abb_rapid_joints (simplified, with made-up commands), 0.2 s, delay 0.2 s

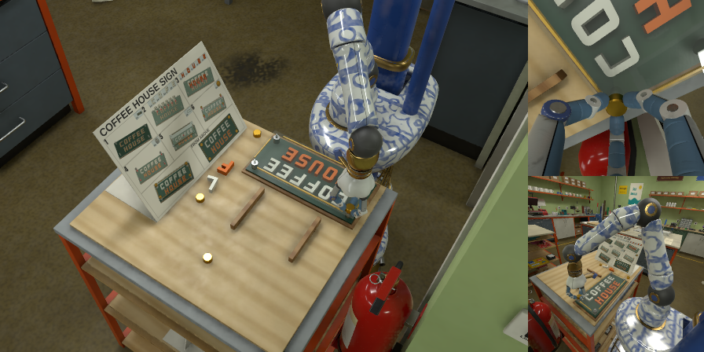R joints 18 23 52 115 -23 52 -72, 419 171 68, 1 0 -100, -47 88 0, 19, tips 0 -17 146, 16 8 146, -14 10 146. Torso joints 485. Base. Camera 1220 398 1209, -53 -33 -79, -54 84 1
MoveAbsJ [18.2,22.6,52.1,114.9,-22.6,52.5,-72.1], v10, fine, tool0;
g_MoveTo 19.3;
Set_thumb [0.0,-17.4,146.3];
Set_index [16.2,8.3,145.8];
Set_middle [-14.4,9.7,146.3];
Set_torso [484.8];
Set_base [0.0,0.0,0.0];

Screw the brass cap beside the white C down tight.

MoveAbsJ [9.1,19.0,40.2,115.0,-15.8,50.7,-28.3], v300, fine, tool0;
g_MoveTo 4.5;
Set_thumb [0.0,-4.8,140.5];
Set_index [1.0,0.8,137.6];
Set_middle [0.5,-1.0,137.7];
Set_base [0.0,0.2,0.0];
